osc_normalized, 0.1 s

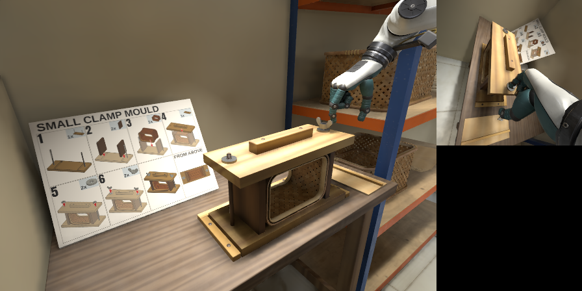R 410 -504 221, 0 -1 -100, 84 55 0, 37, tips 15 10 124, 14 81 125, 6 44 74, -10 40 66, -22 39 59. Base. Camera 415 145 379, 47 -81 -36, -87 -48 -6

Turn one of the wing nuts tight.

[0.059, 0.012, 0.000, 0.000, 0.000, 0.000, 0.24, 0.000, 0.000, 0.000, 0.000, 0.000, 0.000, 0.000, 0.000, 0.000, 0.000, 0.000, 0.000, 0.000, 0.000, 0.000, 0.000, 0.000, 0.000]
